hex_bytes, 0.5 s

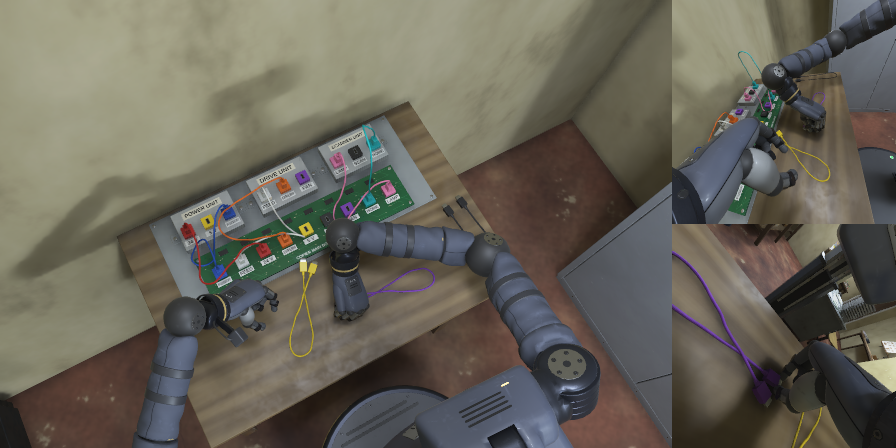R 62 1473 344, -24 96 -13, 47 0 -89, 0, tips 15 38 124, 16 59 125, 6 44 71, -10 40 63, -21 39 56. L -106 1308 288, 33 92 -21, -52 -1 -85, 16, tips 15 -25 124, 15 -69 126, 6 -43 74, -10 -40 66, -22 -39 59. Base. Camera 1489, 2 94 35, 100 -3 0

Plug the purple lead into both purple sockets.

7FF80B802800800800FFF7F37F88058008008008018027C38027FE7C97F98087DB800800800800800800D6A800800800800800800800800800800800800800800800800800800
